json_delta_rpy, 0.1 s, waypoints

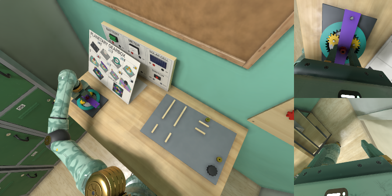R 505 -404 187, 0 0 -100, 0 -100 0, 110. L 85 751 51, 0 -1 -100, 89 45 -1, 35. Camera 275 229 776, 18 41 -89, 88 -46 -4

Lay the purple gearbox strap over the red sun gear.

{"right": {"position": {"x": 0.2, "y": 0.4, "z": 0.1}, "rotation": {"roll": 0.1, "pitch": 0.1, "yaw": -0.1}}, "left": {"position": {"x": -0.5, "y": 0.6, "z": -1.3}, "rotation": {"roll": 0.1, "pitch": 0.1, "yaw": 0.0}, "grip": 0.42}}
